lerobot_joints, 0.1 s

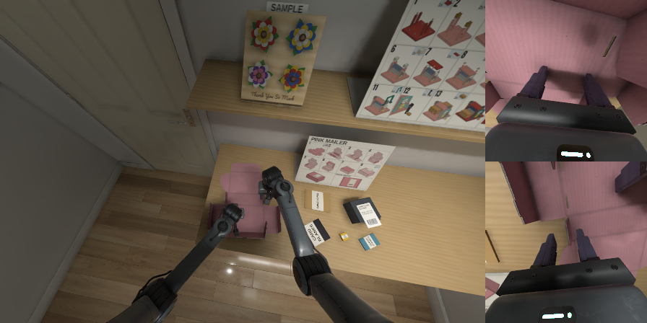R joints 12 -5 -8 72 -20 -95 31, 449 -125 87, -18 0 -98, 3 100 0, 40. L joints 1 5 -41 79 6 -69 34, 376 42 17, 17 -1 -98, 3 100 0, 70. Torso joints 732. Base. Head 0 63. Camera 223 0 946, 45 0 -89, 0 -100 0
{"right_j1.pos": 12.4, "right_j2.pos": -5.4, "right_j3.pos": -7.8, "right_j4.pos": 71.9, "right_j5.pos": -20.3, "right_j6.pos": -95.4, "right_j7.pos": 31.1, "right_grip.pos": 43, "left_j1.pos": 0.8, "left_j2.pos": 4.8, "left_j3.pos": -40.7, "left_j4.pos": 79.0, "left_j5.pos": 5.6, "left_j6.pos": -68.6, "left_j7.pos": 33.7, "left_grip.pos": 74, "t1.pos": 732.4, "forward.pos": 0.0, "left.pos": 0.0, "turn_left.pos": 0.0, "pan.pos": 0.1, "tilt.pos": 63.1}

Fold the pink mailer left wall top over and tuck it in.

{"right_j1.pos": 16.6, "right_j2.pos": -5.6, "right_j3.pos": -8.9, "right_j4.pos": 62.8, "right_j5.pos": -18.9, "right_j6.pos": -91.9, "right_j7.pos": 31.0, "right_grip.pos": 43, "left_j1.pos": 0.9, "left_j2.pos": 4.7, "left_j3.pos": -41.1, "left_j4.pos": 76.9, "left_j5.pos": 6.0, "left_j6.pos": -66.5, "left_j7.pos": 34.1, "left_grip.pos": 74, "t1.pos": 731.4, "forward.pos": -0.1, "left.pos": 0.2, "turn_left.pos": 0.0, "pan.pos": 0.0, "tilt.pos": 63.1}
